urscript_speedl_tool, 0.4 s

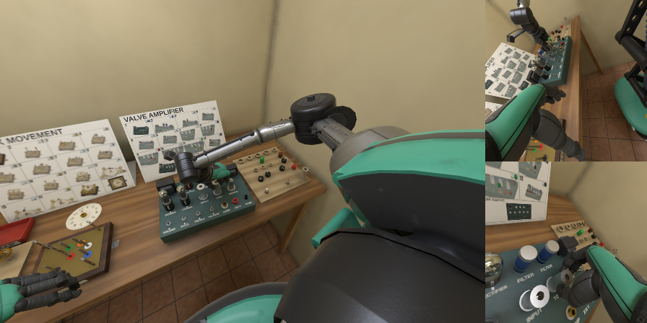R -95 481 393, -1 100 5, 55 -3 83, 20, tips 15 30 124, 24 65 125, 6 64 125, -10 43 56, -22 42 51. L -379 426 17, 0 100 0, -62 0 -79, 96, tips 15 12 123, 21 -106 124, 4 -106 125, -13 -107 122, -28 -104 102. Base. Head -37 42. Camera 589, 1 68 73, 100 -1 0

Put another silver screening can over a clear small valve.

speedl(in_tool([0.000, 0.000, 0.020, 0.00, 0.00, 0.00]), a=5) # right
rq_move(244) # right
set_thumb([0.002, 0.009, -0.007]) # right
set_index([-0.001, 0.003, 0.001]) # right
set_middle([0.000, -0.003, -0.001]) # right
set_ring([0.000, 0.000, 0.000]) # right
set_little([0.000, 0.000, 0.000]) # right
speedl(in_tool([0.000, 0.000, 0.000, 0.00, 0.00, 0.00]), a=5) # left
rq_move(0) # left
set_thumb([0.000, 0.000, 0.000]) # left
set_index([0.000, 0.000, 0.000]) # left
set_middle([0.000, 0.000, 0.000]) # left
set_ring([0.000, 0.000, 0.000]) # left
set_little([0.000, 0.000, 0.000]) # left
set_base([0.000, 0.000, 0.000])
set_head([0.00, 0.00])
